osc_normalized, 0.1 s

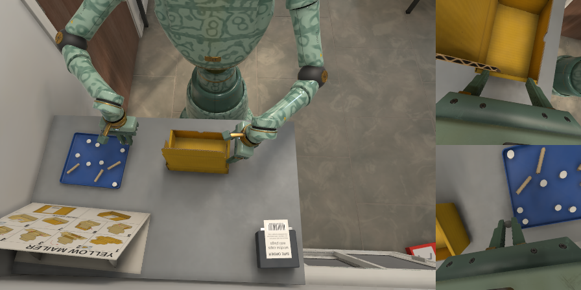R 455 -286 76, 18 0 -98, -1 -100 0, 14. L 463 81 77, 0 -44 -90, -100 1 0, 79. Base. Camera 833 68 1029, -37 -3 -93, -6 100 -1

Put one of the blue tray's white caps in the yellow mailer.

[-0.048, 0.117, 0.051, -0.002, 0.002, 0.006, 1.00, 0.000, 0.000, 0.000, 0.000, 0.000, 0.000, -0.44, 0.000, 0.000, 0.000]
